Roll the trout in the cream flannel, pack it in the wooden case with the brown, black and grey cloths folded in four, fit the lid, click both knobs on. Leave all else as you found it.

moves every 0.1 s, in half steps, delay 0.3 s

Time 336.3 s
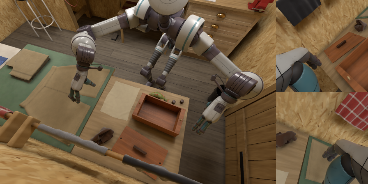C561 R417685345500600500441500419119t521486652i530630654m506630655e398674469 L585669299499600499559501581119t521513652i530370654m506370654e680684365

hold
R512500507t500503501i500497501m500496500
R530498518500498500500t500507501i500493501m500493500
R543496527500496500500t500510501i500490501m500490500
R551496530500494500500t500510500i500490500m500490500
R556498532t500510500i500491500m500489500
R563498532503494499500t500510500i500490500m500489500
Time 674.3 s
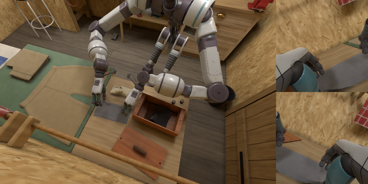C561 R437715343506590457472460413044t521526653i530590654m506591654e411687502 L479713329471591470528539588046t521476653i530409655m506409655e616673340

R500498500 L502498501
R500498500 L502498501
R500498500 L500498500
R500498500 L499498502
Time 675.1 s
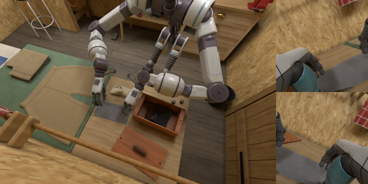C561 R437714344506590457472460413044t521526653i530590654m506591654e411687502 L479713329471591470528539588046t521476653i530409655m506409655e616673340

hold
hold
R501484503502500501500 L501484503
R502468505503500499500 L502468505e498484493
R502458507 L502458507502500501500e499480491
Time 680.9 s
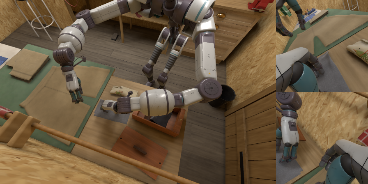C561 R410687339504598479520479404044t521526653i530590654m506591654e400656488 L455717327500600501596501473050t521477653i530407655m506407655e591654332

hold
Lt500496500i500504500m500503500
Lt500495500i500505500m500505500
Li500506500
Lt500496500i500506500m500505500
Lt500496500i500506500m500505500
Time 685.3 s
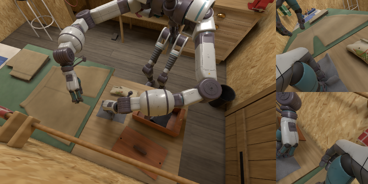C561 R410687339504598479520479404044t521526653i530590654m506591654e400656488 L455715327500600501596501473000t520454654i529437655m506438653e591653332

L500456500
L499452497
L501452498
L502450501e502472494
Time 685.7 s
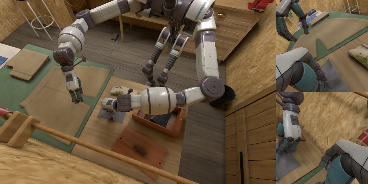C561 R410687339504598479520479404044t521526653i530590654m506591654e400656488 L455707327499600500596501473000t520454654i529437655m505439653e592648331

L501448498e502466494
L501448498e500472496
L501450498
L503454499
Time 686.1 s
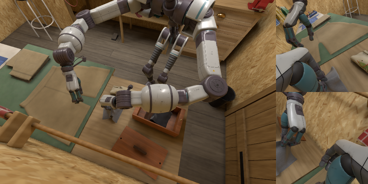C561 R410687339504598479520479404044t521526653i530590654m506591654e400656488 L456694327499600500596501473000t520454654i529437655m505439653e592643330

L501454498
L500458500
L500464500
L500468500
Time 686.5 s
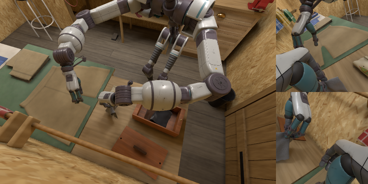C561 R410687339504598479520479404044t521526653i530590654m506591654e400656488 L456684327499600500596501473000t520454654i529437655m505439653e592638329

L501472498
L500484500
L500496500
Le500492500
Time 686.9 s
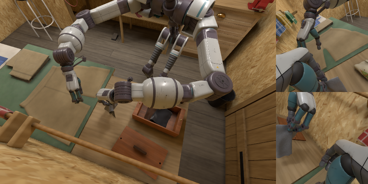C561 R410687339504598479520479404044t521526653i530590654m506591654e400656488 L456677327499600501596501473000t520454654i529437655m505439653e592636329

hold
hold
hold
hold
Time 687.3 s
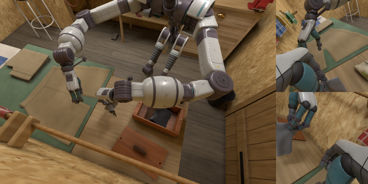C561 R410687339504598479520479404044t521526653i530590654m506591654e400656488 L456677327500600501596501473000t520454654i529437655m505439653e592634329

hold
hold
hold
hold
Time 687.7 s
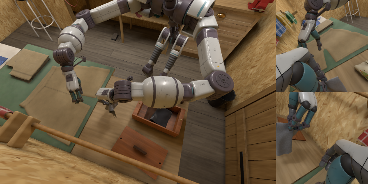C561 R410687339504598479520479404044t521526653i530590654m506591654e400656488 L456677327500600501596501473000t520454654i529437655m505439653e592634329

hold
L510486497
L520470497500502500500
L525462497
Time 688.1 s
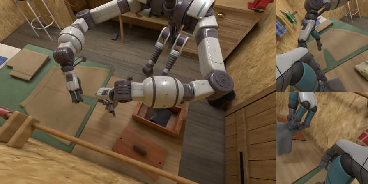C561 R410687339504598479520479404044t521526653i530590654m506591654e400656488 L456677327500600501596500473000t520454654i529437655m505439653e592634329

L529462498500504500500
L532462495
L534462494501502498500
L536464496501504498500
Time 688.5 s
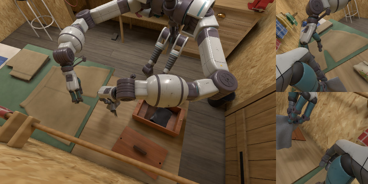C561 R410687339504598479520479404044t521526653i530590654m506591654e400656488 L462669326499600500596501471000t520454654i529437655m505439653e597632329

L540470496500504500500e532482499
L544480495500504500500
L548486497
L553492501501504498500
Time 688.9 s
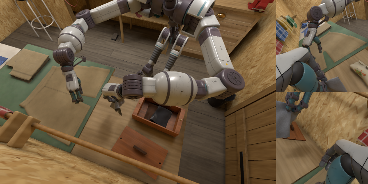C561 R409687339504598479520479404044t521526653i530590654m506591654e400656488 L469662325499600500595501469000t520454654i529437655m505439653e603629329

L559496503501504498500
L564498507503504499500
L567496508502504501500e562500511
L571496510500504500500e568494513
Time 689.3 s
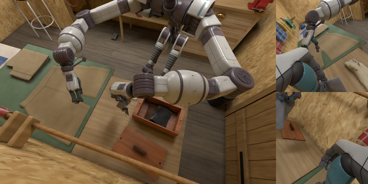C561 R410687339504598479520479404044t521526653i530590654m506591654e400656488 L483660326500600500594500466000t520454654i529437655m505439653e614629329

L575496511501504498500
L576500509501504498500
R498498499 L575496505502504501500
L575498500503506499500
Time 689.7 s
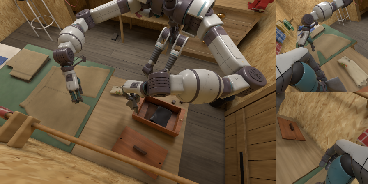C561 R410687339504598479520479404044t521526653i530590654m506591654e400656488 L499660328500600500593500463000t520454654i529437655m505439653e629628332

L573500493e556496521
L569500488501504498500e554494522
L567504480e555498523
Re498498499 L566512478e552502522
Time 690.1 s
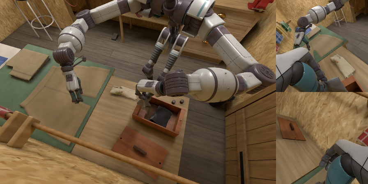C561 R410687339504598479520479404044t521526653i530590654m506591654e400656488 L513660328499600500592501461000t520454654i529437655m505439653e643629337

L567516474501502498500e548504525
R499492497500500500500 L566516473e548500527
L563526475e546502526
L556528476
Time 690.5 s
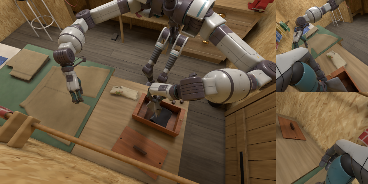C561 R409687339504598479520479404044t521526653i530590654m506591654e399655488 L530662322499600500591500459000t520454654i529437655m505439653e655629343

R499502502 L551528479501502498500
L543530482500502500500
L540536485
L535540486
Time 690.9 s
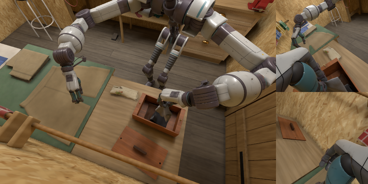C561 R410687339504598480520479404044t521526653i530590654m506591654e399655488 L541667318500600500591500458000t520454654i529437655m505439653e664629348

L533544487501500498500
L531542486
L531536486
L531528486
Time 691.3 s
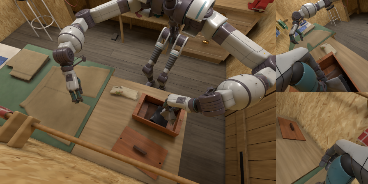C561 R409687340504598480520479404044t521526653i530590654m506591654e399655488 L550677315500600501591500458000t520454654i529437655m505439653e669631352

L532524489
L530520488
L526516486
L516510491
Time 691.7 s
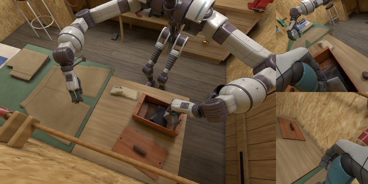C561 R409687340504598480520479404044t521526653i530590654m506591654e399655488 L556683312500600501591500458000t520454654i529437655m505439653e673631355

hold
hold
hold
hold
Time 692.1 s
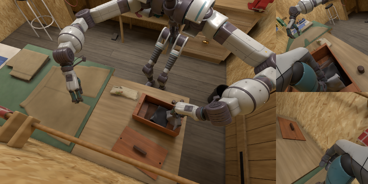C561 R409687340504598480520479404044t521526653i530590654m506591654e399655488 L559685310500600501591500458000t520454654i529437655m505439653e675631356

hold
L499510502
L499520502
L495524502
L490522503
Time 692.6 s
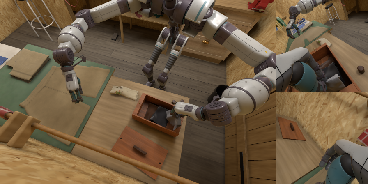C561 R409687340504598480520479404044t521526653i530590654m506591654e399655488 L559686310500600501591500458000t520454654i529437655m505439653e675632356

L482518508499500497500
L472514513497500497500
L466510515497500497500e480498484
L466510515498500495500
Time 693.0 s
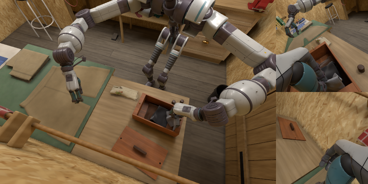C561 R410687339504598480520479404044t521526653i530590654m506591654e399655488 L557691311501600500591499458000t520454654i529437655m505439653e673633355

L466508515498500495500
L469508514497500497500
L471508515497500497500
L474508514
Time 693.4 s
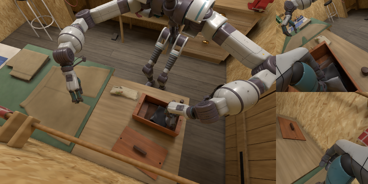C561 R409687340504598480520479404044t521526653i530590654m506591654e399655488 L550693314505600498591495458000t520454654i529437655m505439653e669634351

L477504510499500497500
L480502507499500497500
L487502506
hold
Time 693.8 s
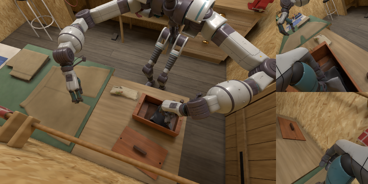C561 R409687340504598480520479404044t521526653i530590654m506591654e399656488 L545695317507600497591493459000t520454654i529437655m505439653e665635349

hold
hold
hold
hold
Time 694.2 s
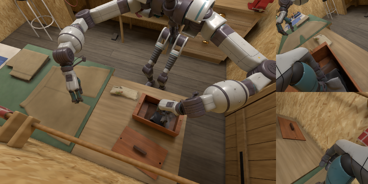C561 R409687340504598480520479404044t521526653i530590654m506591654e399656488 L542695318508600497591492459000t520454654i529437655m505439653e664635348

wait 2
L494506504499500497500
L486512510498500495500
L480518514497500492500
L477522517497502492500
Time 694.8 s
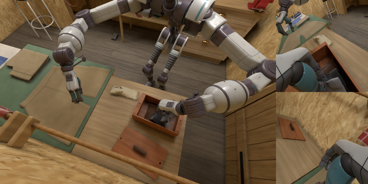C561 R409687340504598480520479404044t521526653i530590654m506591654e399656488 L542695318508600497591492459000t520454654i529437655m505439653e663635348

L474524518495502490500
L474526518495500490500
L477526517493500489500
L477524515494500487500
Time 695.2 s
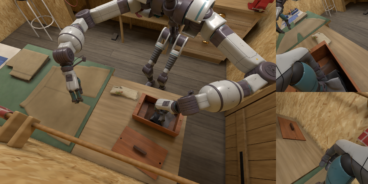C561 R409687340504598480520479404044t521526653i530590654m506591654e399656488 L538699321513599494590485458000t520454654i529437655m505439653e658637345

L481520512495500490500
L484516509497500492500e475498488
L492510505498500495500
hold
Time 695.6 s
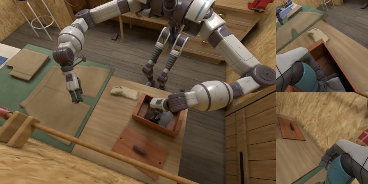C561 R409687340504598480520479404044t521526653i530590654m506591654e399655488 L533705324523597490588475459000t520454654i529437655m505439653e651639341

hold
hold
hold
hold
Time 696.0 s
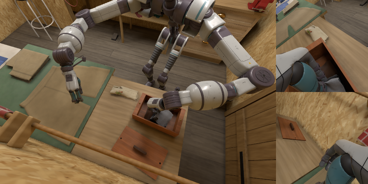C561 R409687340504598480520479404044t521526653i530590654m506591654e399655488 L532706325525596489587472460000t520454654i529437655m505439653e649639340

Lt504481492i500511495m501497499
Lt502503498i501490500m500482501
Lt501519500i500478501m500475502
Lt501523501i500474500m500481501
Li500481499m500486500
